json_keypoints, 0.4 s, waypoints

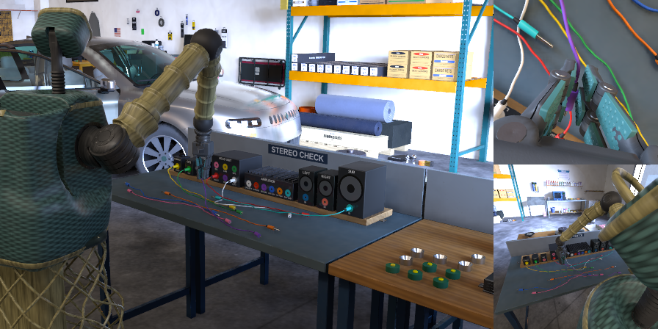R 747 -76 95, -1 0 -100, -22 98 0, 11. Camera -1291 -1556 711, 83 51 -22, 53 -85 1
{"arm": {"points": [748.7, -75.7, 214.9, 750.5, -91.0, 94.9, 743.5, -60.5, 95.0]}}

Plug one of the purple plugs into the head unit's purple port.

{"arm": {"points": [799.7, -91.6, 204.3, 798.2, -102.2, 84.3, 799.5, -81.8, 84.3]}}
